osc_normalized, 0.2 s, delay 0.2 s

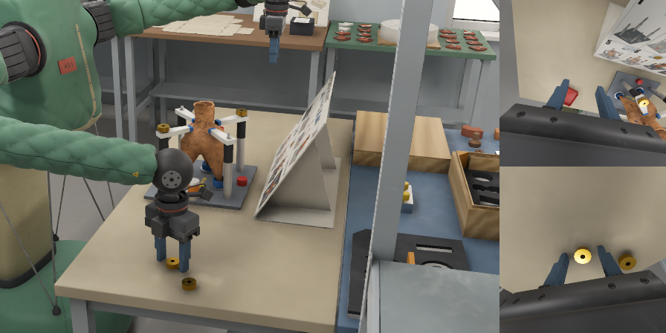R 725 -577 17, 0 0 -100, 94 -33 0, 54. L 733 128 283, 0 0 -100, 16 -99 0, 50. Camera 1192 -1593 752, -26 87 -42, 95 30 3

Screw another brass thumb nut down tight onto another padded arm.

[-0.001, 0.002, -0.001, 0.002, 0.004, 0.000, 0.66, 0.000, 0.000, 0.000, 0.000, 0.000, 0.000, 0.09]
